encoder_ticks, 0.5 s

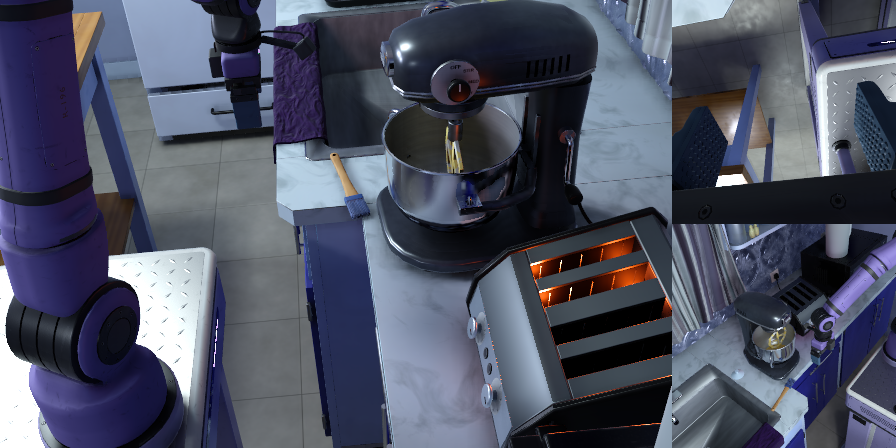R joints -62 8 0 120 0 52 62, 440 336 283, 0 0 -100, 2 -100 0, 94. Camera 559 -749 920, 0 77 -64, 100 -6 -7
1338,2139,2053,3418,2048,2636,2750,94

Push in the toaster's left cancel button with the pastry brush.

1378,2202,2074,3406,2041,2587,2533,94
